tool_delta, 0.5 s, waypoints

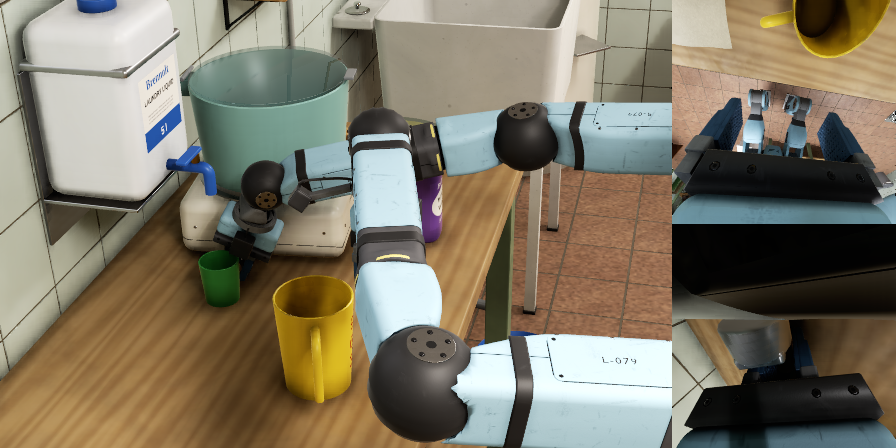R -204 928 1564, -35 92 18, 91 38 -16, 22. L 26 723 1203, 0 100 0, 29 0 96, 94. Camera 953, -2 48 88, 100 5 0

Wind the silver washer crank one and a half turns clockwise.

R502452486543500505498 L500500500
